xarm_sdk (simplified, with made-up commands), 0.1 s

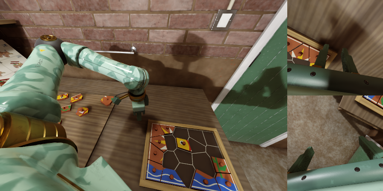R 402 -364 999, 1 1 -100, 42 91 1, 110. L 389 242 898, 0 -2 -100, 70 71 -1, 32. Base. Head 37 42. Camera 174 50 1285, 59 45 -67, 60 -80 0
right.set_servo_cartesian([402.2, -364.3, 999.4, 179.5, 0.1, 155.3])
right.set_gripper_position(850)
left.set_servo_cartesian([388.8, 241.7, 898.5, -179.3, 0.8, 135.6])
left.set_gripper_position(244)
base.move(0.0, 0.0, 0.0)
head.move(36.9, 41.9)

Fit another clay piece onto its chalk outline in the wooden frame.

right.set_servo_cartesian([402.1, -364.3, 999.6, 179.5, 0.2, 155.3])
left.set_servo_cartesian([385.1, 292.2, 897.0, -179.4, 0.3, 144.6])
